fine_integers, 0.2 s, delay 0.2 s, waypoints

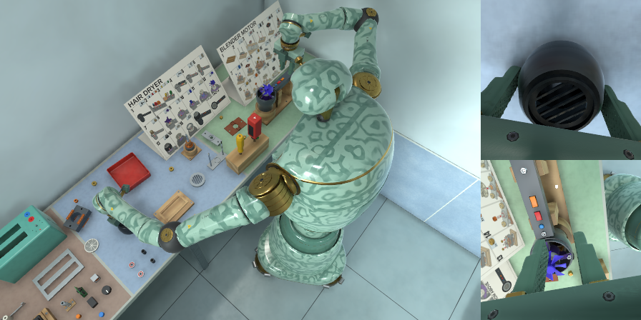R 400 -282 1047, 0 0 -100, -100 1 0, 30. L 509 552 820, 0 1 -100, -97 -24 0, 87. Base. Camera -138 569 2029, 35 -36 -86, -76 -65 -4
39984,-28219,104662,-22129,22296,-70,3038,50937,55184,81987,-24679,19412,107,8697,0,0,0

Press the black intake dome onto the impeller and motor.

39971,-28180,104687,-22214,22189,39,3038,50962,55095,83330,-24717,19440,32,8467,53,5,13
